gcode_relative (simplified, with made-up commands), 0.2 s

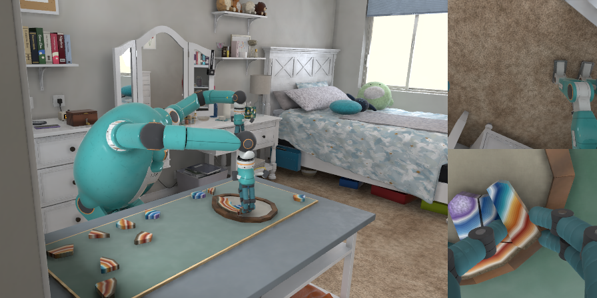R 619 -339 53, 3 2 -100, 47 -88 -1, 21, tips 0 -21 145, 12 13 146, -12 22 146. L 428 406 110, 0 0 -100, 0 -100 0, 126, tips 0 75 145, 12 -74 147, -12 -74 147. Base. Camera 844 -1557 575, -24 94 -25, 97 25 2

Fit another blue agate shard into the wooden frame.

T1 G91 G1 X-0.6 Y-0.5 Z-2.8 A0.0 B0.0 C0.0 S6.5
